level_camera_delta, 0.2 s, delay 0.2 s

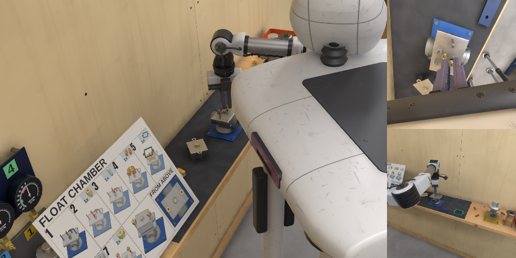R 20 898 1383, 0 100 -1, 100 0 4, 8. Base. Camera 1004, -6 58 81, 100 10 0

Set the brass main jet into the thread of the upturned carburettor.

R500509500500500500492 B500500500
